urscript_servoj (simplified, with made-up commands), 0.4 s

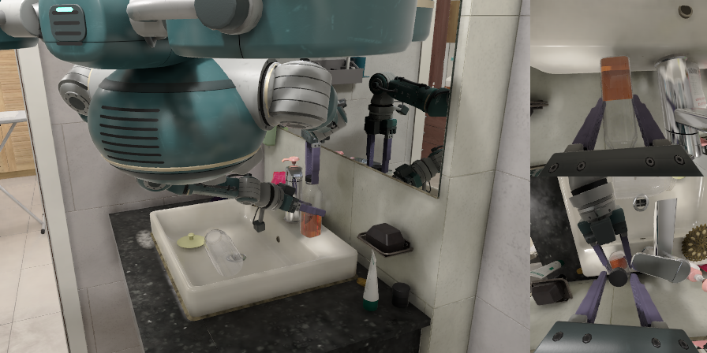R joints 67 -2 -36 42 33 -103 82, 455 -98 241, 0 0 -100, 84 54 0, 43. L joints 33 0 -66 59 -25 -21 62, 462 -104 145, 74 -52 -42, 57 82 0, 48. Torso joints 736. Camera -636 -404 612, 88 35 -31, 37 -93 -1
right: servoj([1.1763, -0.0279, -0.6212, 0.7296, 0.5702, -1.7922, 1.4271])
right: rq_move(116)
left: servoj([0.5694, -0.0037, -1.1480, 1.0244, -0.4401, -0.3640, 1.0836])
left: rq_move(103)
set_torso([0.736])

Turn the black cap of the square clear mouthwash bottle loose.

right: servoj([1.1506, -0.0663, -0.4946, 0.7335, 0.4361, -1.8192, 2.1276])
left: rq_move(132)
